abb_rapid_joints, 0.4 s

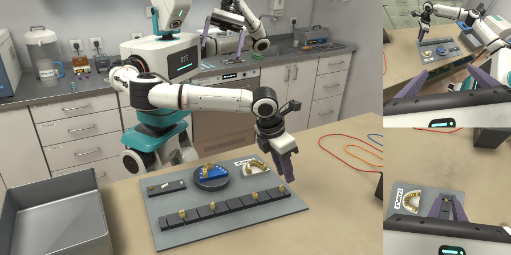R joints 98 35 -102 62 -71 68 -27, 647 -212 80, 22 28 -93, 79 -62 0, 28. L joints 90 44 -29 132 -64 89 49, 280 57 347, 20 -71 -68, -79 -53 31, 128. Torso joints 355. Camera 812 -907 594, -51 72 -46, 83 56 -4
T_ROB_R: MoveAbsJ [98.5,34.7,-102.0,62.3,-71.2,68.2,-27.3], vmax, fine, tool0;
T_ROB_R: g_MoveTo 27.8;
T_ROB_L: MoveAbsJ [89.6,44.3,-29.0,131.9,-63.8,88.7,49.5], vmax, fine, tool0;
T_ROB_L: g_MoveTo 128.0;
Set_torso [354.8];

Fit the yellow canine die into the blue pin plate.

T_ROB_R: MoveAbsJ [97.7,34.8,-102.1,62.6,-71.8,67.0,-27.1], vmax, fine, tool0;
T_ROB_L: MoveAbsJ [89.5,44.3,-28.9,131.9,-63.8,88.6,49.4], vmax, fine, tool0;
